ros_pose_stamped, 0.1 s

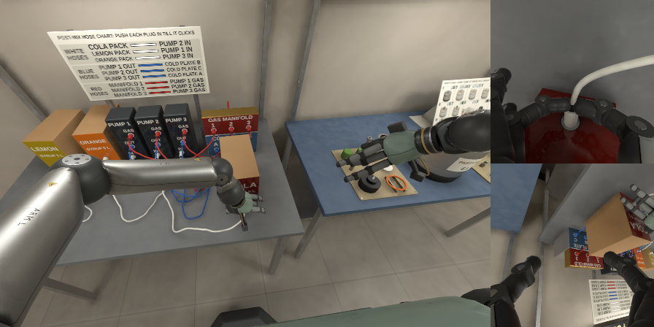R 489 -389 329, 55 38 -75, -57 82 0, 76, tips 0 -48 145, 23 103 129, 0 46 147, -23 102 129. L 509 -56 44, 25 -19 -95, -1 98 -20, 2, tips 0 11 128, 23 -77 145, 0 -9 130, -23 -77 145. Base. Camera 128 -13 738, 66 -8 -74, -13 -99 0
right_pose: {position: {x: 0.4891, y: -0.3887, z: 0.3287}, orientation: {x: -0.281, y: 0.891, z: 0.107, w: 0.340}}
right_gripper: {position: 0.0756}
right_thumb: {thumb_x: 0.0000, thumb_y: -0.0476, thumb_z: 0.1450}
right_index: {index_x: 0.0230, index_y: 0.1025, index_z: 0.1291}
right_middle: {middle_x: 0.0000, middle_y: 0.0457, middle_z: 0.1466}
right_ring: {ring_x: -0.0230, ring_y: 0.1025, ring_z: 0.1292}
left_pose: {position: {x: 0.5087, y: -0.0562, z: 0.0441}, orientation: {x: -0.020, y: 0.987, z: -0.101, w: 0.126}}
left_gripper: {position: 0.0016}
left_thumb: {thumb_x: 0.0000, thumb_y: 0.0106, thumb_z: 0.1282}
left_index: {index_x: 0.0230, index_y: -0.0773, index_z: 0.1454}
left_middle: {middle_x: 0.0000, middle_y: -0.0087, middle_z: 0.1305}
left_ring: {ring_x: -0.0230, ring_y: -0.0772, ring_z: 0.1447}
base: {forward: 0.0000, left: 0.0000, turn_left: 0.000}

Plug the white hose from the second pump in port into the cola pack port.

right_pose: {position: {x: 0.4908, y: -0.3887, z: 0.3278}, orientation: {x: -0.281, y: 0.891, z: 0.107, w: 0.339}}
right_thumb: {thumb_x: 0.0000, thumb_y: -0.0472, thumb_z: 0.1450}
right_index: {index_x: 0.0230, index_y: 0.1022, index_z: 0.1295}
right_middle: {middle_x: 0.0000, middle_y: 0.0463, middle_z: 0.1473}
right_ring: {ring_x: -0.0230, ring_y: 0.1023, ring_z: 0.1294}
left_pose: {position: {x: 0.5208, y: -0.0549, z: 0.0458}, orientation: {x: -0.024, y: 0.986, z: -0.101, w: 0.131}}
left_gripper: {position: 0.0000}
left_thumb: {thumb_x: 0.0000, thumb_y: -0.0093, thumb_z: 0.1133}
left_index: {index_x: 0.0230, index_y: -0.0769, index_z: 0.1448}
left_middle: {middle_x: 0.0000, middle_y: 0.0223, middle_z: 0.1035}
left_ring: {ring_x: -0.0230, ring_y: -0.0773, ring_z: 0.1447}
base: {forward: 0.0002, left: 0.0000, turn_left: 0.000}
